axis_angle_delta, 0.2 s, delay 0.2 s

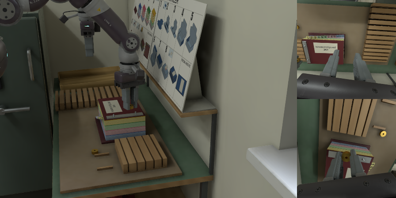R 566 -159 915, -2 -2 -100, -93 -38 2, 21. L 455 75 1055, 0 0 -100, 13 99 0, 36. Base. Camera 374 -1288 1391, 21 91 -37, 97 -23 -2

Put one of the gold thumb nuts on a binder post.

right position: 2.6 2.4 1.2; rotation: 0.05 0.00 1.00 2.8; gripper: 0.0
left position: 0.0 0.0 0.0
base: 0.0 0.0 0.0
